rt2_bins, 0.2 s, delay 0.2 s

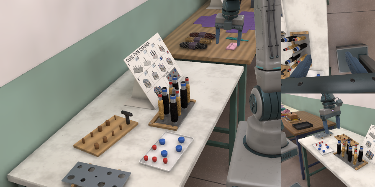R 254 -431 364, 7 -14 -99, -100 5 -8, 78. Base. Camera 62 1058 906, 35 -82 -46, -94 -34 -10

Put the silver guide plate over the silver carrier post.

0 163 157 139 107 115 125 73 128 128 128
